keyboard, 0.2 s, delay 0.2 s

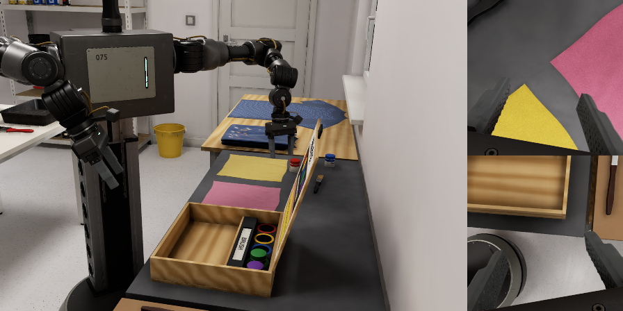R -274 418 1003, 47 88 6, 11 1 -99, 80. L 192 561 1592, 8 99 -15, -88 0 -48, 70. Base. Camera 693, 1 34 94, 100 -2 0

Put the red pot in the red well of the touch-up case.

L> d17 f2 w44 q2
